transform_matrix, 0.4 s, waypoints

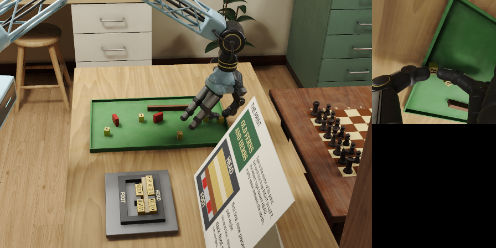R 789 338 28, -6 -4 -100, -86 -50 7, 11, tips 0 -19 157, 30 120 162, 0 15 159, -30 117 164. Camera 698 -1245 1030, -1 84 -55, 100 3 3
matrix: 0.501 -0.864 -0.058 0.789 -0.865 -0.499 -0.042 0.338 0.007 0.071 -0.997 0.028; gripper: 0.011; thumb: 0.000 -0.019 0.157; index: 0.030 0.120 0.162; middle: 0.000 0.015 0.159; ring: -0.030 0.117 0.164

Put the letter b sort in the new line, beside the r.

matrix: 0.494 -0.868 -0.057 0.790 -0.870 -0.492 -0.041 0.337 0.008 0.070 -0.998 0.052; gripper: 0.000; thumb: 0.000 -0.014 0.155; index: 0.030 0.111 0.168; middle: 0.000 0.008 0.157; ring: -0.030 0.111 0.169
